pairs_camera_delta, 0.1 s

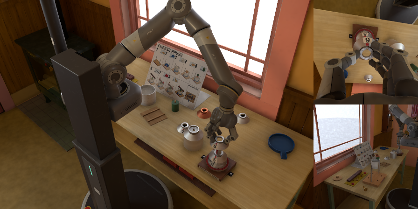R 295 152 1370, 1 75 67, -78 -41 47, 36, tips 0 -28 175, 30 22 177, 0 31 179, -30 21 177. Base. Camera 1219, -5 -76 -64

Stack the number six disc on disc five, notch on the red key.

position x=+1 y=+8 z=+6 grip=-14 thumb thumb_x=+0 thumb_y=+8 thumb_z=-2 index index_x=+0 index_y=+0 index_z=+0 middle middle_x=+0 middle_y=-12 middle_z=-3 ring ring_x=+0 ring_y=+0 ring_z=+0 | base forward=+0 left=+0 turn_left=+0.0
